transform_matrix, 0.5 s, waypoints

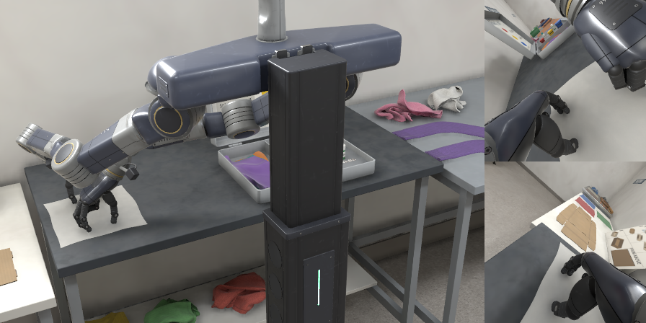R 352 368 15, 0 1 -100, 1 100 1, 57, tips 15 9 124, 24 79 126, 6 84 125, -10 40 65, -21 39 59. L 515 365 15, -1 -1 -100, 2 100 -1, 53, tips 15 -12 124, 23 -75 125, 6 -85 125, -10 -40 65, -21 -39 58. Base. Camera -1145 629 924, 81 -38 -45, -44 -90 -3
right matrix: -1.000 0.011 0.002 0.352 0.011 1.000 0.005 0.368 -0.001 0.005 -1.000 0.015; gripper: 0.057; thumb: 0.015 0.009 0.124; index: 0.024 0.079 0.126; middle: 0.006 0.084 0.125; ring: -0.010 0.040 0.065; little: -0.021 0.039 0.059
left matrix: -1.000 0.019 -0.010 0.515 0.019 1.000 -0.009 0.365 0.010 -0.009 -1.000 0.015; gripper: 0.053; thumb: 0.015 -0.012 0.124; index: 0.023 -0.075 0.125; middle: 0.006 -0.085 0.125; ring: -0.010 -0.040 0.065; little: -0.021 -0.039 0.058
base: 0.000 0.000 0.000

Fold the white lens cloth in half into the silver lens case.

right matrix: -1.000 0.012 -0.001 0.352 0.012 1.000 -0.002 0.366 0.001 -0.002 -1.000 0.009; gripper: 0.034; thumb: 0.016 0.024 0.123; index: 0.023 0.069 0.124; middle: 0.006 0.075 0.124; ring: -0.010 0.040 0.059; little: -0.020 0.040 0.055
left matrix: -1.000 0.018 -0.012 0.515 0.018 1.000 -0.012 0.364 0.012 -0.012 -1.000 0.011; gripper: 0.031; thumb: 0.015 -0.026 0.123; index: 0.023 -0.068 0.124; middle: 0.006 -0.074 0.124; ring: -0.010 -0.040 0.059; little: -0.021 -0.039 0.054
